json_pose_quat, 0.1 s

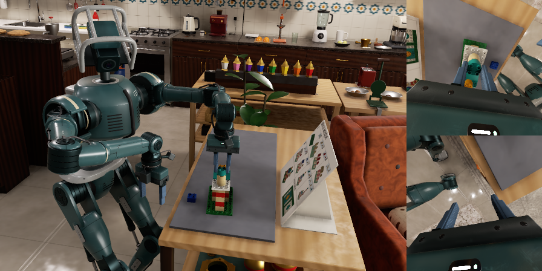R 354 -129 86, 0 0 -100, 100 0 0, 75. L 534 34 182, 0 -1 -100, -89 -45 0, 30. Base. Camera 1086 -1015 811, -48 79 -39, 85 53 3
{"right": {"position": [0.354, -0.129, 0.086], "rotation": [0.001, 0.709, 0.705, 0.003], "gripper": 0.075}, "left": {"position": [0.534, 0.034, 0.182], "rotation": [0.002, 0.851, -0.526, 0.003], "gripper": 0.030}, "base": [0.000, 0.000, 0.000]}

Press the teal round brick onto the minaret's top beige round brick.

{"right": {"rotation": [0.001, 0.708, 0.706, 0.002]}, "left": {"position": [0.535, 0.034, 0.167], "rotation": [0.002, 0.850, -0.527, 0.003], "gripper": 0.020}}
